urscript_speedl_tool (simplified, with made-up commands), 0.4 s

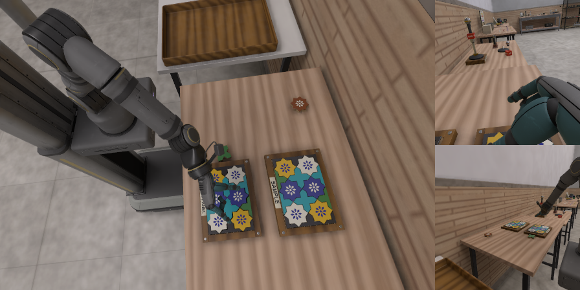R -11 598 88, 74 63 -23, -30 0 -95, 55, tips 13 -7 104, 13 84 105, 6 36 62. Base. Camera 1586, -8 91 40, 100 8 0

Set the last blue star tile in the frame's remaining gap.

halt
